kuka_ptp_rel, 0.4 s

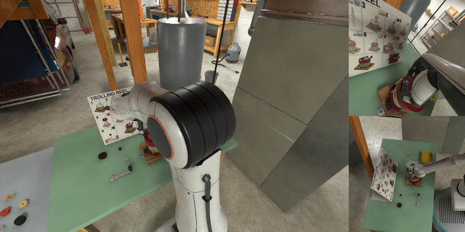R joints -2 5 117 -64 59 79, 581 -104 138, 1 -4 -100, 46 -89 4, 7, tips 24 47 155, 25 87 157, 9 62 105, -14 57 93, -31 56 84. Torso joints 444. Base. Camera 12 109 722, 64 -43 -63, -56 -83 0

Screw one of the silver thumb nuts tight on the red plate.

PTP_REL {A1 8.21, A2 -5.64, A3 6.71, A4 16.88, A5 -26.78, A6 -28.07}
GRIP(2.7)
SET_thumb({thumb_x -0.1, thumb_y 3.4, thumb_z 0.0})
SET_index({index_x 0.1, index_y -3.8, index_z 0.3})
